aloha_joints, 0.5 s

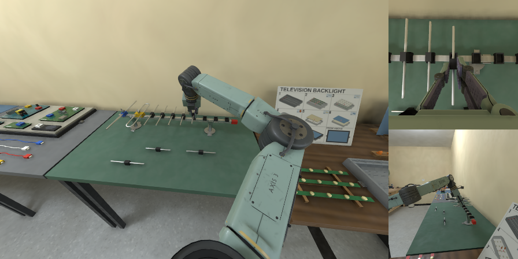R joints 30 105 -78 90 -97 85 54, 842 174 144, 46 7 -88, 14 -99 0, 15. Torso joints 612. Base. Camera 240 21 505, 77 19 -61, 24 -97 0
[0.522, 1.840, -1.369, 1.577, -1.690, 1.480, 0.944, 0.12, 0.612, 0.000, 0.000, 0.000]

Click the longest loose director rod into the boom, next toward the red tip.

[0.492, 1.817, -1.402, 1.521, -1.716, 1.449, 0.915, 0.00, 0.612, 0.000, 0.000, 0.000]
